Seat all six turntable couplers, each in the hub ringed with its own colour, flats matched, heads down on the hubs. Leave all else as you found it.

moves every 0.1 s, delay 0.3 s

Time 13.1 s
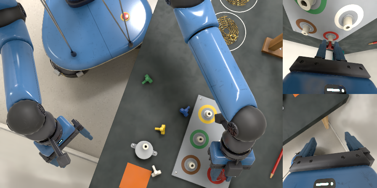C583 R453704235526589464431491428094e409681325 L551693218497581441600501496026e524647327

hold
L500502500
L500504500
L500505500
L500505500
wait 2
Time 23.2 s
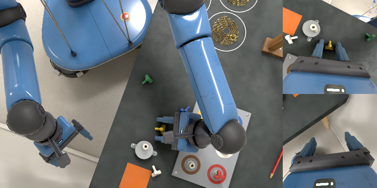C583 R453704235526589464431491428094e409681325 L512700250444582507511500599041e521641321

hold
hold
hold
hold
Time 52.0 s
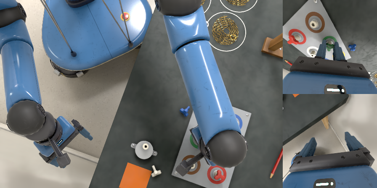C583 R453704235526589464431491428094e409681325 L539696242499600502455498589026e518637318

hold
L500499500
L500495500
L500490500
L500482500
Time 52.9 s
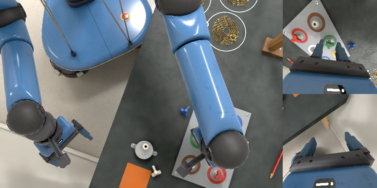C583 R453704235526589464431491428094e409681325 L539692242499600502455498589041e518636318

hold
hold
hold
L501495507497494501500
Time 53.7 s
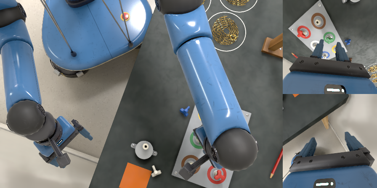C583 R453704235526589464431491428094e409681325 L539684243499600500451499587041e518638319

L507502537485470507500
L508505540483467508500
L509507542482466508500
L510508543482466508500
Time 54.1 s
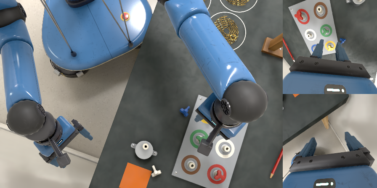C583 R453704235526589464431491428094e409681325 L541681254494598481426508567041e519657334

L511511543482466509500
L511513540483468508500
L508513532487475506500
L505511521491483504500
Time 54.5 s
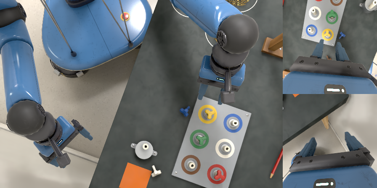C583 R453704235526589464431491428094e409681325 L545684272500589454403510520041e515675359

L503510511495491502500
L502508505498496500500
hold
hold
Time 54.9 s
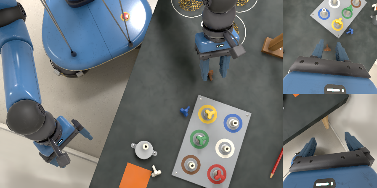C583 R453704235526589464431491428094e409681325 L549689286513578439402501481041e505683381

hold
hold
hold
L500504500
L500509500
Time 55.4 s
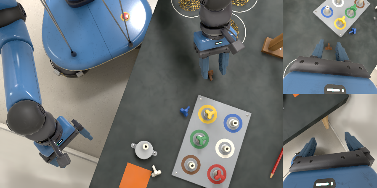C583 R453704235526589464431491428094e409681325 L549691287515577438403500477041e504684384

L500514500
L500517500
L500514500
L500509500
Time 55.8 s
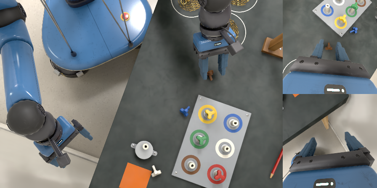C583 R453704235526589464431491428094e409681325 L549694287515577438403500477041e503684384

L499504500500499501500
hold
L500500501500500500500
L500500501500500499483
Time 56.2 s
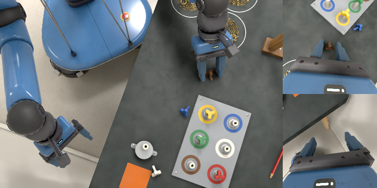C583 R453704235526589464431491428094e409681325 L549699287515577438403500477041e502684387

L500500500
hold
L500500500
hold
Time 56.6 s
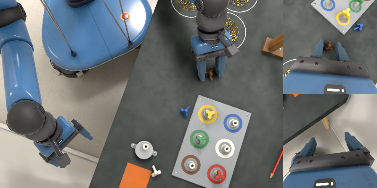C583 R453704235526589464431491428094e409681325 L549700287515577438403500476041e502684387

hold
L500499500
L500495500
L500490500
L500484500
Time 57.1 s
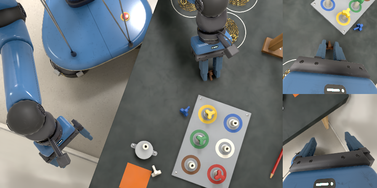C583 R453704235526589464431491428094e409681325 L549700287515577438403500476027e502684387

L500481500
L500484500
L500489500
hold
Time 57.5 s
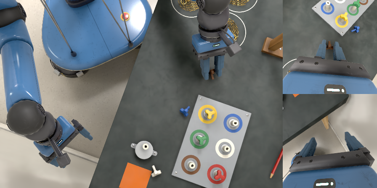C583 R453704235526589464431491428094e409681325 L549694287515577438403500476027e503684385

L500498500
hold
hold
L498496495503506497500
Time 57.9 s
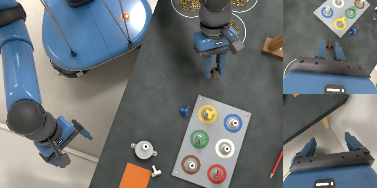C583 R453704235526589464431491428094e409681325 L549691287515577438403500476027e504684383

L496492488506513493500
L493492479509521488500
L491494472512527484500
L490495470513530482500
L490496470514531482500
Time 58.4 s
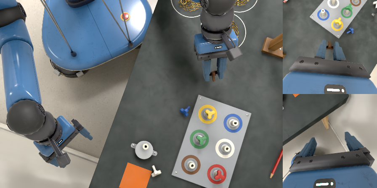C583 R453704235526589464431491428094e409681325 L548689284513580441401509490027e506683379

L491497470514531482500
L491498470513531482500
L491498471513531482500
L492498470513531482500
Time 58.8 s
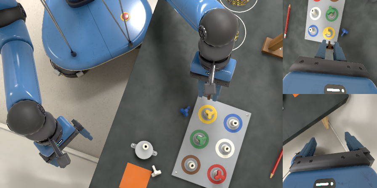C583 R453704235526589464431491428094e409681325 L544687270511588453413531538027e511678363

L492499470514531482500
L492499470514531482500
L492499470513531482500
L493500469512531482500
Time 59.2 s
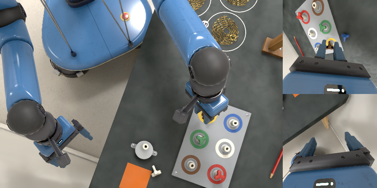C583 R453704235526589464431491428094e409681325 L540686257517592466451538579027e511670347

L493501469513531482500
L493501469513531481500
L493502468513531482500
L493503469512530483500
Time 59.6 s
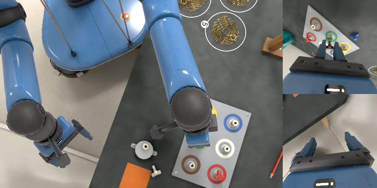C583 R453704235526589464431491428094e409681325 L537687243528593475503525597027e508660334

L494504475510524486500
L496506482507518489500
L498506489504511493500
L498505494501506497500
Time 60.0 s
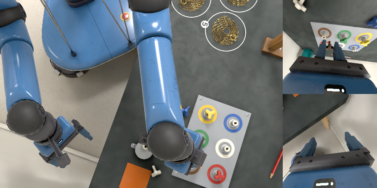C583 R453704235526589464431491428094e409681325 L534688230541588477549499587027e504649323

L499503498500502499500
L500501500
hold
hold
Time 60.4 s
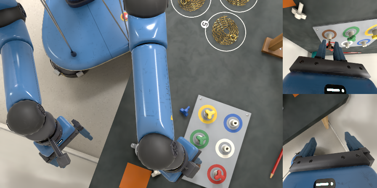C583 R453704235526589464431491428094e409681325 L533691225546586476561489578027e501644319

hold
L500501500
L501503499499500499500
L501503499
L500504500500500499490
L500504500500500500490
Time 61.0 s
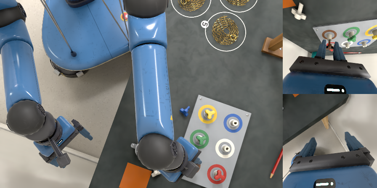C583 R453704235526589464431491428094e409681325 L533691225546586476561489579027e501643319

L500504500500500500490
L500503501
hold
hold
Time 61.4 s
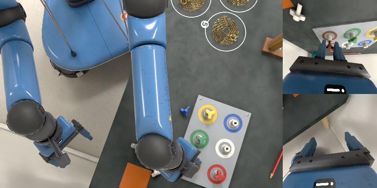C583 R453704235526589464431491428094e409681325 L533692225547585475561489579027e501644319

hold
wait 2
L500499501497502501500
L500499501494503501500
L500501501
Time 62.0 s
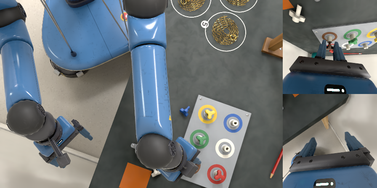C583 R453704235526589464431491428094e409681325 L533693225547585475561489579026e501644319

L500503501
L500505501
L500505501
L500504501
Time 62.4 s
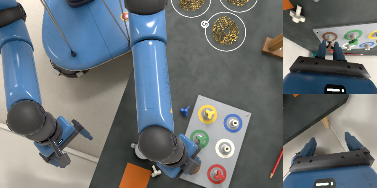C583 R453704235526589464431491428094e409681325 L533693225545584469563494578026e502649323

hold
hold
hold
L500503501500500501500
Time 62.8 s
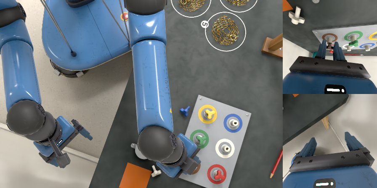C583 R453704235526589464431491428094e409681325 L533695225546584469563494578026e501649323

L500506501
L500508501501500501500
L500510501
hold
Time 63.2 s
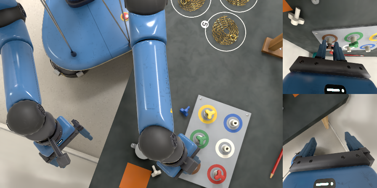C583 R453704235526589464431491428094e409681325 L533695225545584469563495578026e502649323

L500506501
hold
hold
L500502501
